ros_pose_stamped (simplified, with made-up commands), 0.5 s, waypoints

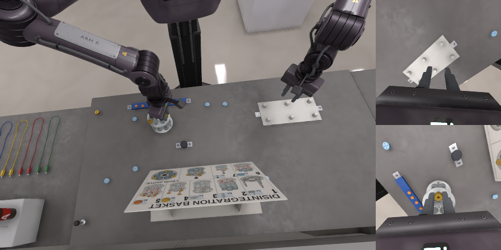R 394 -140 120, 0 0 -100, 90 -43 0, 19. L 420 338 157, 0 0 -100, -77 -64 0, 30. Base. Camera 746 -42 790, -40 -2 -92, 14 99 -9
right_pose: {position: {x: 0.3938, y: -0.1405, z: 0.1195}, orientation: {x: 0.846, y: 0.533, z: -0.002, w: 0.001}}
right_gripper: {position: 0.0188}
left_pose: {position: {x: 0.4203, y: 0.3376, z: 0.1565}, orientation: {x: -0.904, y: 0.427, z: -0.001, w: 0.000}}
left_gripper: {position: 0.0299}
base: {forward: 0.0000, left: 0.0000, turn_left: 0.000}

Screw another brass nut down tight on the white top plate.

right_pose: {position: {x: 0.3934, y: -0.1397, z: 0.1030}, orientation: {x: 0.848, y: 0.530, z: 0.000, w: -0.001}}
right_gripper: {position: 0.0139}
left_pose: {position: {x: 0.4210, y: 0.3371, z: 0.1564}, orientation: {x: -0.904, y: 0.427, z: -0.001, w: 0.001}}
base: {forward: 0.0006, left: -0.0003, turn_left: 0.000}
